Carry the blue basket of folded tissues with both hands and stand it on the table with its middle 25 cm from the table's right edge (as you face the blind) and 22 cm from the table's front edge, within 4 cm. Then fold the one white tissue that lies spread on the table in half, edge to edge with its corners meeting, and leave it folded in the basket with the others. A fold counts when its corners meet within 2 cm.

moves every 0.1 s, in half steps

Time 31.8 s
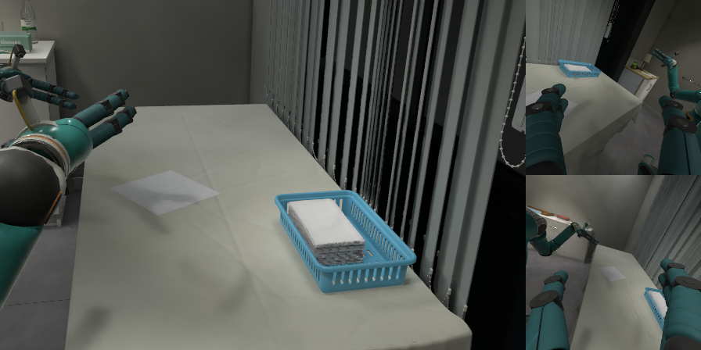C522 R442558423490506599592463512126t500425646i512574647m488574647e414609326 L388584548579507439444467424126t500575645i512426647m488426647e310635547

Rt500501500i500499500m500499500 Lt500499500i500501500m500501500
R506504503500502502500t500509500i500491500m500491500 L508502499t500491500i500509500m500509500
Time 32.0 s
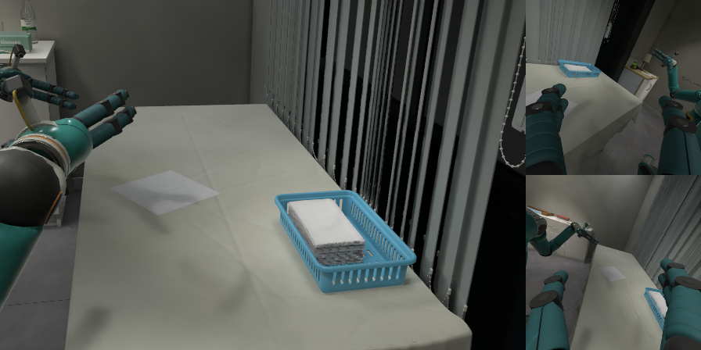C522 R442558423490506599592463512126t500426646i512573647m488573647e414609326 L388584548579507439444467424126t500574646i512427647m488427647e310635547

R516510506500506504500t500512500i500488500m500488500 L522506498500496502500t500488500i500512500m500512500
R531520511501512508500t500511500i500489500m500489500 L545510494500494504500t500489500i500511500m500511500
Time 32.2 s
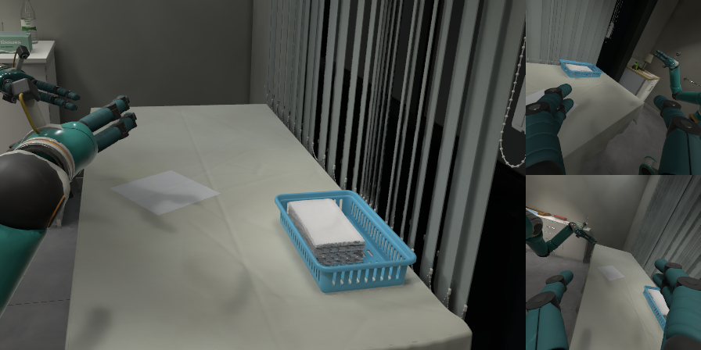C522 R444559424493506600593465509112t500435646i512564647m488564647e414609326 L392585548580508440446466423112t500565646i512436647m488436647e311635547

R547530517501518514500t500508499i500490499m500490499 L569516493501492506500t500491500i500511500m500511500
R560538522500522518500t500507500i500489500m500489500 L585522492501488508500t500493500i500511500m500511500
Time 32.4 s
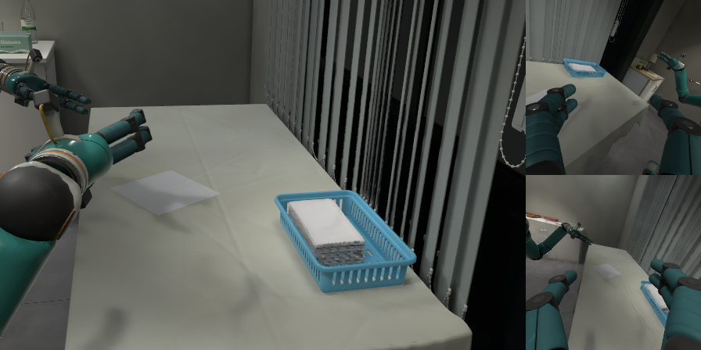C522 R450563426500506600596471502101t500439646i512558647m488558647e414610326 L400587547581511443449465421102t500561646i512442647m488442647e313636548

R568542525500524520500t500506500i500489500m500489500 L593524491499486510500t500494500i500511500m500511500
R570544525500526520500t500506500i500488500m500488500 L597524489499486510500t500494500i500511500m500511500
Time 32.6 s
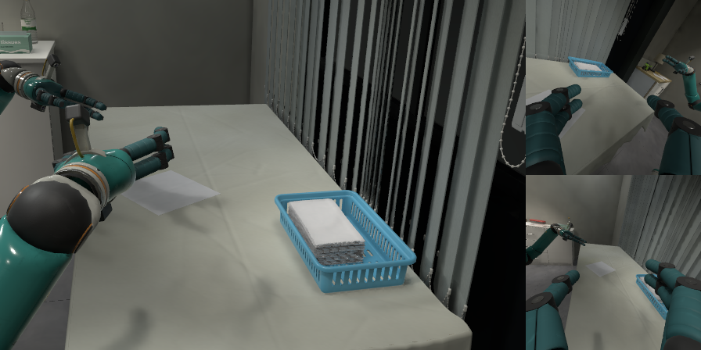C522 R458568429508506599597479493091t500443646i512551647m488551647e414610326 L411589546584513447455463419091t500557646i512448647m488448647e317636549

R570544525500528520500t500507500i500489500m500489500 L597524489501486510500t500494500i500511500m500511500
R570544525500528520500t500508500i500489500m500489500 L597524489501486510500t500493500i500511500m500511500
